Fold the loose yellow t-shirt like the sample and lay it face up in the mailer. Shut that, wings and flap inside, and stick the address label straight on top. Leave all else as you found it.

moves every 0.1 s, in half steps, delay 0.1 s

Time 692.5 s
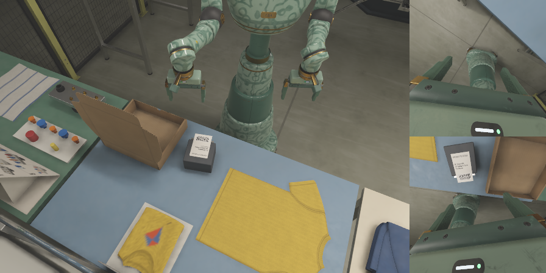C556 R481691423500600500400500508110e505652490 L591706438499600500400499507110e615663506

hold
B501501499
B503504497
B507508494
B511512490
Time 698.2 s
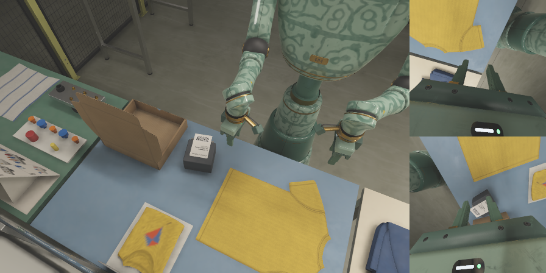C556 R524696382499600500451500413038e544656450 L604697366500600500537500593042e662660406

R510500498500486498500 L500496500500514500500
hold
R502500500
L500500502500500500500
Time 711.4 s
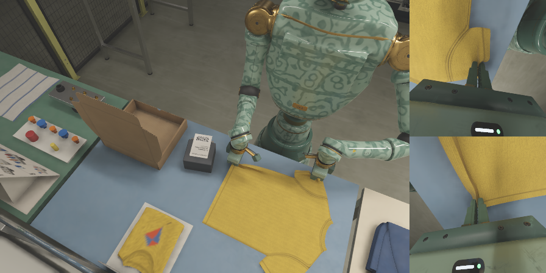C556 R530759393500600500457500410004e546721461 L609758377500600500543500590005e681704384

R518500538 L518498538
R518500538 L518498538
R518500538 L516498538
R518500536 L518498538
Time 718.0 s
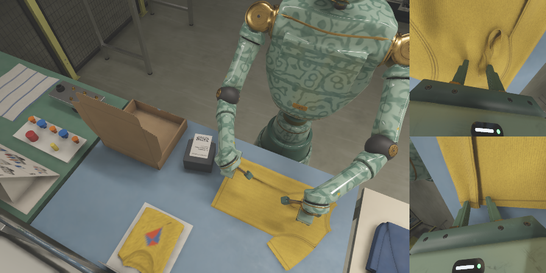C556 R528757389518592536461540417036e522706441 L591757340507599514543484589041e647695372

R498502496486500508500 L504500514488500506500
R498502496482500508500 L502500508486500506500
R496504494480500508500 L500504502486500508500
R496504492480500510500 L498508498490500506500
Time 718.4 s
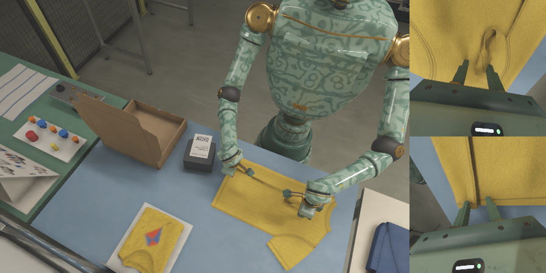C556 R528758388513596526459529414036e523708445 L591758341503600505543494590041e652697373

R496504490482500510500 L496508492492500504500
R496504488484500508500 L494506490492500504500
R496502488488500506500 L492502486
R494502488490500504500 L490500478496500502500
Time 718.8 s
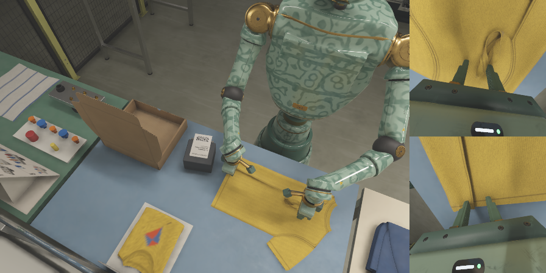C556 R527759385507599514457515411036e527713449 L590759340500600499543501590041e654699374

R494500486490500504500e520508502 L486498472
R494500486490500504500e524508500 L484498468498500502500
R494500486490500506500 L484498466496500502500
R494500484492500506500 L484500466
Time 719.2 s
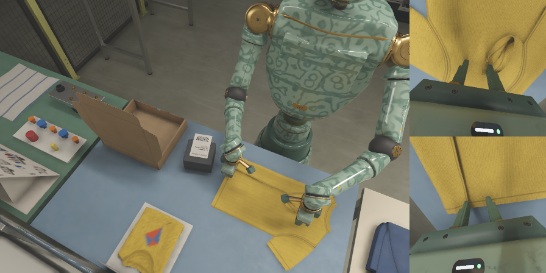C556 R525759382503600506457507410036e531714450 L587759332499600497543503590041e648696373

R492500484492500504500 L484498470496500502500
R490498482490500504500 L486496472496500502500
R492492482 L488490476496500502500
R492482482 L492480478494500502500
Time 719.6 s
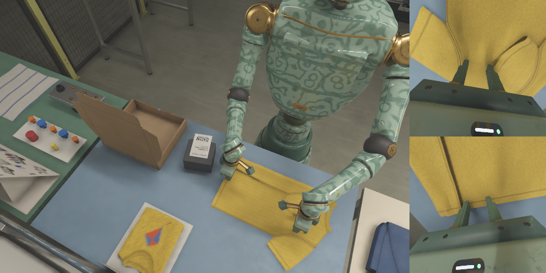C556 R523759378501600500457501410036e533714449 L584759326498600495543506590041e643693372

R492472482 L494472484494500504500
R492468486 L496468488494500504500
R494472488 L496472492
R496480492 L498480494496500500500
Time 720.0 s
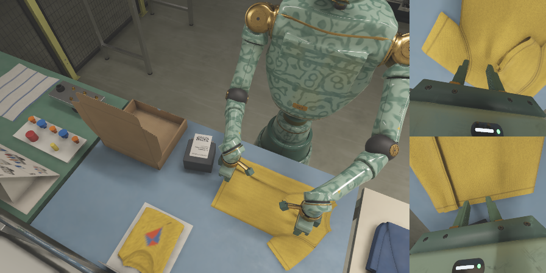C556 R521753375500600500457500410036e531712445 L583753323495600491543510590041e644691370

R498488496 L498490496498500500500
hold
hold
hold
B501500500
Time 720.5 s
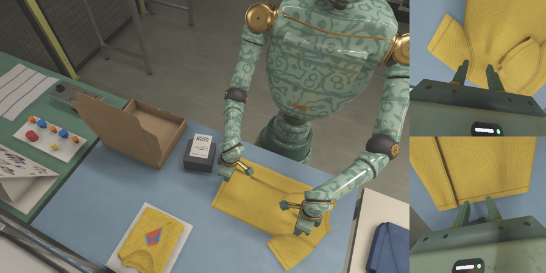C556 R521751374500600500457500410036e530711444 L582752322495599490543511590041e644691370

B504500500
B509500500
B513500500
L500500498 B517500500
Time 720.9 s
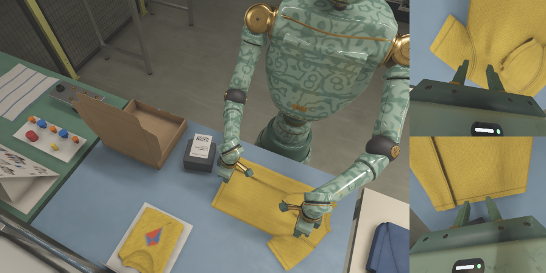C556 R520751371500600500457500410036e529711441 L581751319495599490543511590041e642691367

B520500500
B522500500
R500500500 B524500500
B525499500
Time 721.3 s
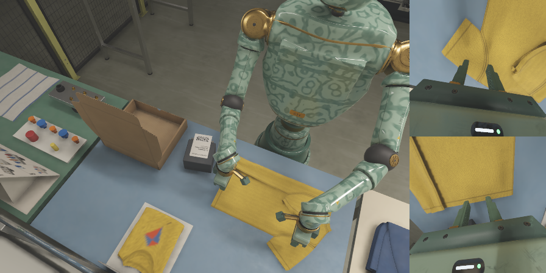C556 R516751364500600500457500410036e526711435 L578751312495599490543511590041e640691361

B524499500
B523500501
B521500501
B517500500
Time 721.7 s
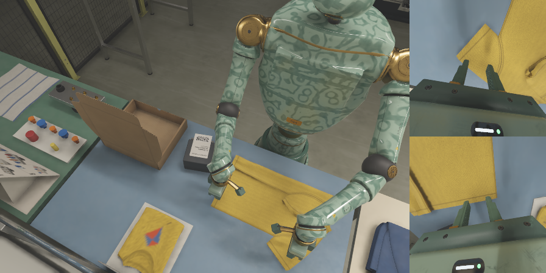C556 R512751353500600500457500410036e520711424 L573752302496599490543511590041e634691350

B514500500
B510500500
hold
hold
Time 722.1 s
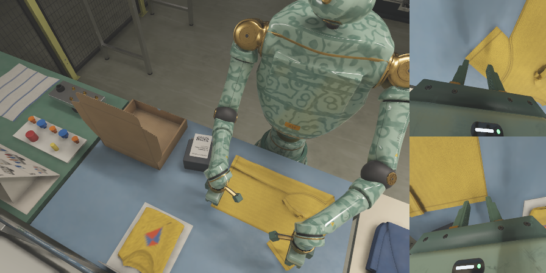C556 R510752349500600500457501410036e519711420 L571752298496599491543510590041e632691346

hold
hold
hold
R500508500 L498508498502500498494
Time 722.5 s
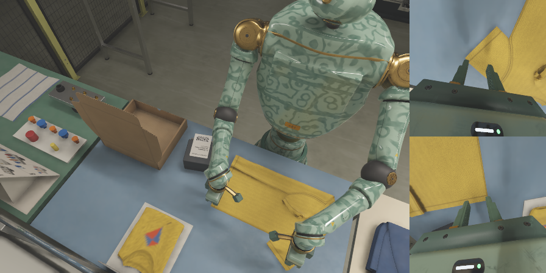C556 R510751350500600500457500410036e519711420 L571751298496599490543511590041e632691346

R500516502 L498516498506500498500
R498520502 L498520498506500498500
R498520500 L498520496506500498500
R498520500 L498520496506500496500
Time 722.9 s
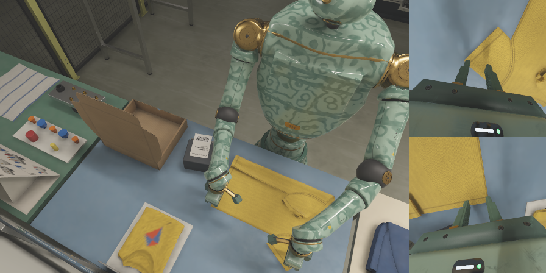C556 R509755350501600500457501410036e520712420 L571755297497600494543507590035e629690346

R498520500 L496518496506500496500
R500520500 L496520498506500498500
R500518502 L498516498506500498500
R500510502 L500510500
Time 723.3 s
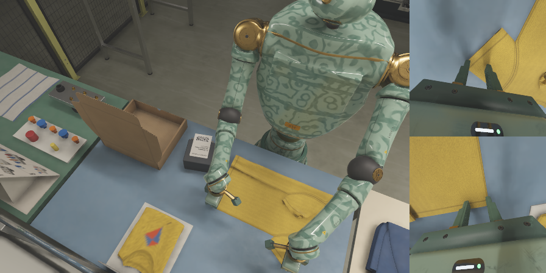C556 R509760350501600500457501410036e523712420 L570760296500600500543500590035e618685347

R500504502
hold
L502500500
hold
R500502500 L500502500
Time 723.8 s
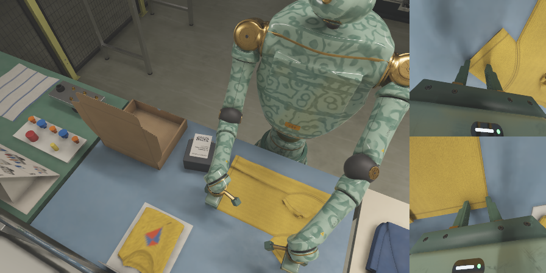C556 R509761350500600500457501410036e524713420 L570761296500600500543500590035e617684347

R500504500 L500504500
R500504500 L500504500
R500504500 L500504500
R500504500 L500506500
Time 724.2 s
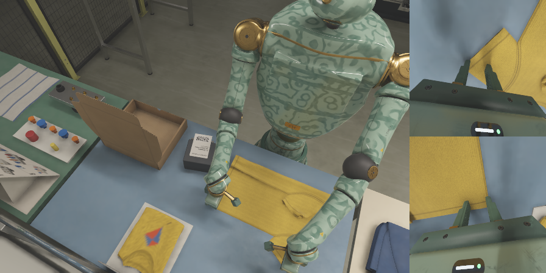C556 R509761350500600500457501410036e524713420 L570761296500600500543500590035e616684348

R500506500 L500506502
hold
R500504500
hold
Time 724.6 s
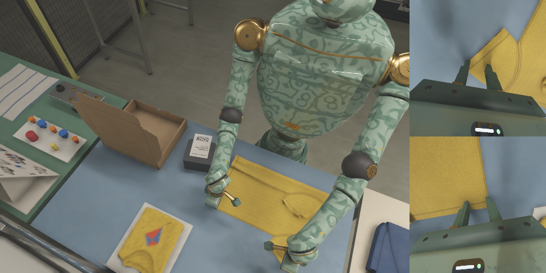C556 R509762350500600501457501410036e524712420 L570762296500600500543501590035e615683348

hold
R500504500498500500490 L502506502502500500490
R500504500498500500490 L502504500502500500490
R500506500500500500490 L502504502500500500490
R500506500500500500490 L502504502500500500490
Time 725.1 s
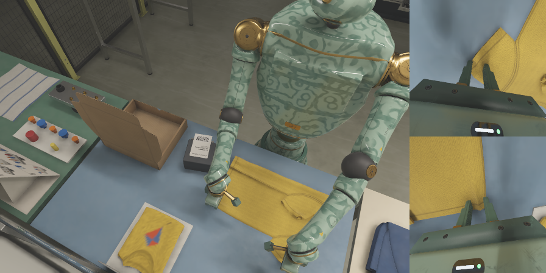C556 R509762350500600500457500410017e524713420 L570762296499600500543500590024e615683348

R500504502500500500491 L502506502500500498490
R500504502500500500492 L500506500500500498492
R500504500500500500495 L500504502502500500493
R500504500
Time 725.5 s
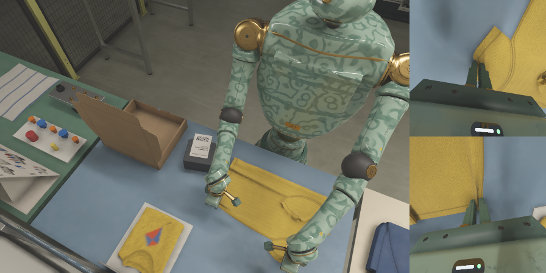C556 R509762350500600500457500410006e524713420 L570762296500600500543500590005e615683348

R500506500 L502506502500500500500
hold
R500504502 L502504502
hold
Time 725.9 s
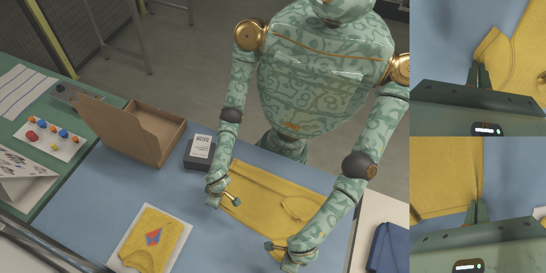C556 R509762350500600500457500410004e524713420 L570762296500600500543501590005e615683348

L502506502
hold
R500506500
hold
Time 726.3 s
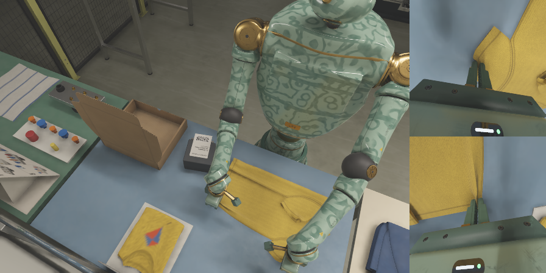C556 R509762350500600500457500410004e524713420 L570762296499600500543501590005e615683348

L502504502
hold
R500504502 L502506502
hold
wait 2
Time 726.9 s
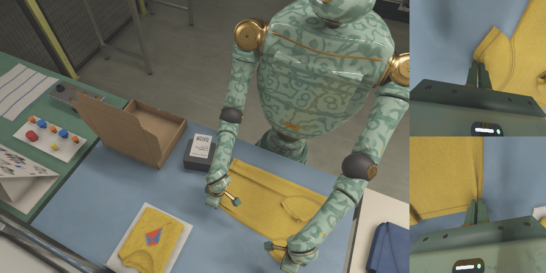C556 R509762350500600500457500410004e524713420 L570762296499600500543500590005e615683348

hold
R500506500 L502504502
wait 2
L502506500
R500504500
L502506502
hold
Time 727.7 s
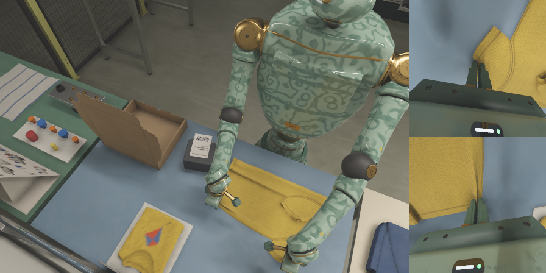C556 R509762350500600500457500410004e524713420 L570762296499600500543500590005e615683348

hold
R500506502 L502504502
hold
L502506502
R500504500
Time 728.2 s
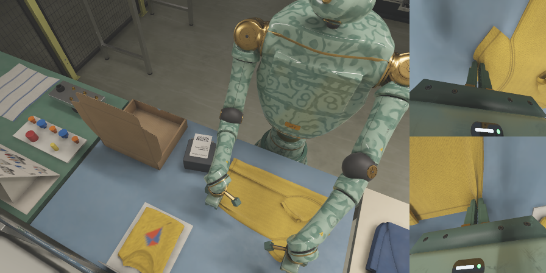C556 R509762350500600500457500410004e524713420 L570762296499600500543500590005e615683348

hold
R500506500
hold
hold
R500504500
hold
hold
hold
R500506502
hold
hold
R500504500
hold
R500506500
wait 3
R500504502
hold
hold
R500506500
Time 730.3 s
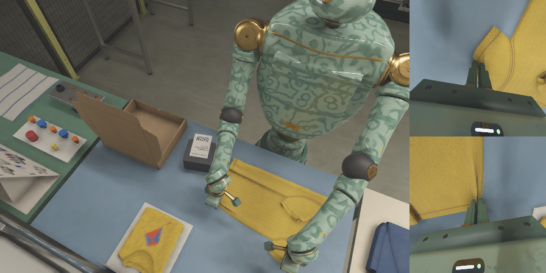C556 R509762350500600500457500410004e524713420 L570762296499600500543500590005e615683348

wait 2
R500502502498500502500 L502496502500500500500
R500500502494500502500 L502486504496500500500
R500494504492500504500 L504472506494500502500
R502490506490502506500 L506462510492500504500
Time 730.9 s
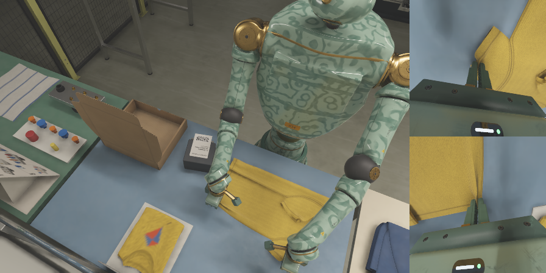C556 R509761350499600497457497410004e525714422 L570760297499600498543502590005e622687347

R502486506486502506500 L508456514490500506500
R502484506484500508500 L512456520488500506500
R502486508484500508500 L512458524488500506500
R506488510486500508500 L514464528488500504500
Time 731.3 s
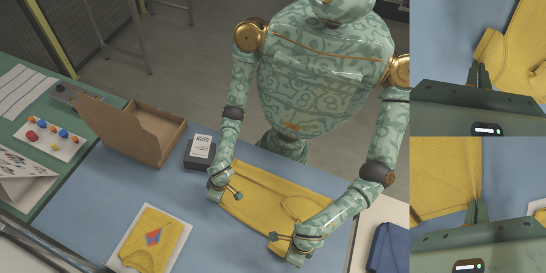C556 R509759351495599489457487411004e527717427 L572751299496599491543510590005e633692346

R506490510484500508500 L516468534488500506500
R506490512484500508500 L520470540486500506500
R506490514484500508500 L524472546486500506500
R508490516484500508500e516512540 L524474552488500506500
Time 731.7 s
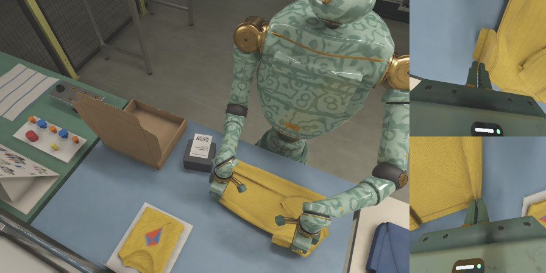C556 R510756353489597477458475413004e532720434 L575744306491598481542521588005e646696348

R508492516484500508500 L524478554488500508500
R508494514486500506500 L526482554486500508500
R508496514484500506500 L526490554486500506500
R508496514484500508500 L526496554486500506500
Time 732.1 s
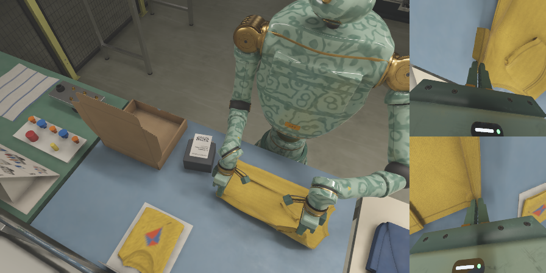C556 R512754356483592465460462417004e537723445 L581739319485594469540534585005e660700352

R506500516484500508500 L524506554486500506500
R506502516484500508500 L526514554486500506500
R506502514482500508500 L526522552484500506495
R508502514482502508500 L524526552484502508500
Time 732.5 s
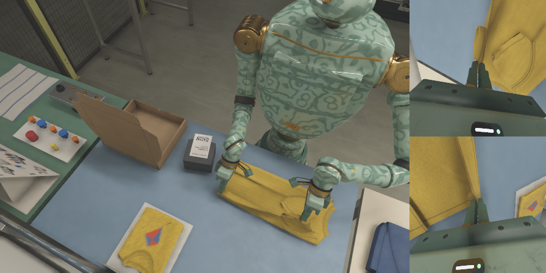C556 R514754360478586454463449422004e544724454 L587741330481589459538545580005e670704359

R506504514484502508500e516500546 L522528548486502508500
R506506514484500508500e504500546 L522528544486500506500
R506506512484500508500e500498544 L518530538486500506500
R506504510486500508500e502498540 L518532534488500506500
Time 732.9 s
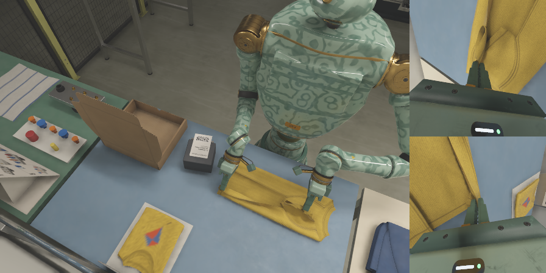C556 R515756362473579445466438429004e546724464 L592747340476583450536556575003e678706367

R504504510488500506500 L516530530490500504500
R504506508488500504500 L512528526490500504500
R502504506490500504500 L508524518492500504500
R502502504 L506518512
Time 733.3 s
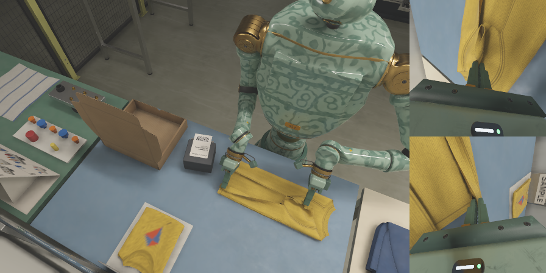C556 R516757364470572438468431435004e548723470 L594753346473578444534563570003e682707371

R502502502498500502500
L500502502
hold
L500500500498500500500
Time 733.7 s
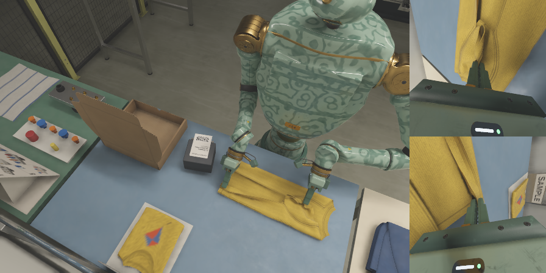C556 R516757364469571437469429436004e548723470 L595755347473577443534563570003e682708372

hold
hold
R500498502500500498530 L500498502502500500533
R500498502502500498500 L498496502504500498500
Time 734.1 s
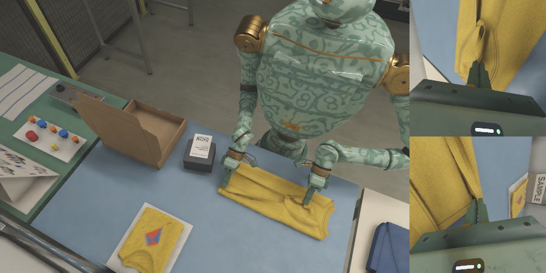C556 R516757365469571437469429436004e548723470 L595755347473577442534564569003e682708372

R500496502504500498500 L498496500506500498500
R500496500506500498500 L498496500508500498500
R500496502508500496500 L498498502508500496500
R502496502510500494500 L498498504510500496500
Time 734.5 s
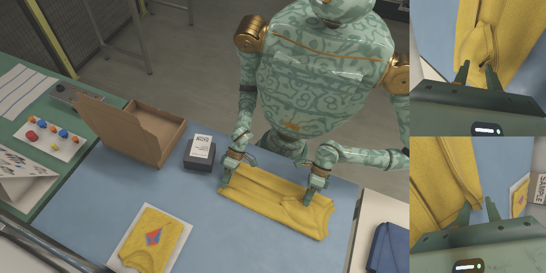C556 R516756365470574439468432434034e547723469 L595754348474580446535560572036e681708371

R502498504512500492500 L500500504514500494500
R502502504516498492500 L502502504518500490500
R502504506520500492500 L502504504522500490500
R504502508520500492500 L500504506522500490500
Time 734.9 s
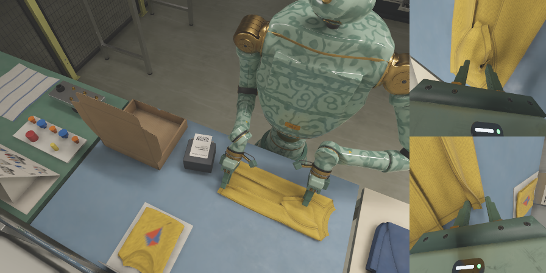C556 R517756366474580445465440428034e545724466 L595755348478586454537551577036e679708370

R506502510520500490500 L502504506522500488500
R504502510520500490500 L502504508522500488500
R504502510520500490500 L502504506522500490500e484494482
R504502512522500490500 L502504506522500490500
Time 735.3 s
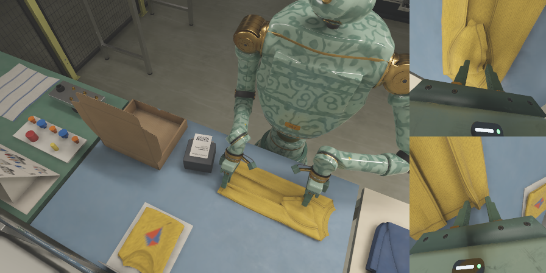C556 R518757368481589459461455420034e540724459 L595756350486595471541532585036e675708367

R504504512522500490500 L506506508522500490500
R504504510524498488500e460498468 L506504512522500490500
R506504510524498488500e456496466 L508504514520500490500
R504506512524500488500 L506504516520500490500
